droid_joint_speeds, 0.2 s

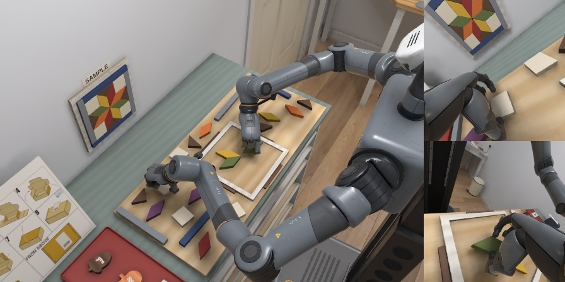R joints 49 44 -57 105 97 -74 -62, 453 -17 58, -1 1 -100, -52 85 1, 17, tips 17 23 108, 26 68 109, 6 45 64, -14 43 57. L joints 34 60 -51 98 36 -53 52, 641 273 44, 0 0 -100, -100 1 0, 37, tips 17 -10 114, 27 -83 115, 6 -44 74, -13 -40 67. Torso joints 675. Camera 133 831 1181, 31 -55 -77, -86 -50 1

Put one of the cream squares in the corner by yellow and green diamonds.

[0.01, -0.03, -0.06, 0.03, -0.12, 0.06, 0.13, 0.98, 0.000, 0.000, 0.000, 0.000, 0.000, 0.000, 0.000, 0.000, 0.000, 0.000, 0.000, 0.000, 0.00, 0.00, 0.00, 0.00, 0.00, 0.00, 0.00, 0.61, 0.000, 0.000, 0.000, 0.000, 0.000, 0.000, 0.000, 0.000, 0.000, 0.000, 0.000, 0.000, 0.000]
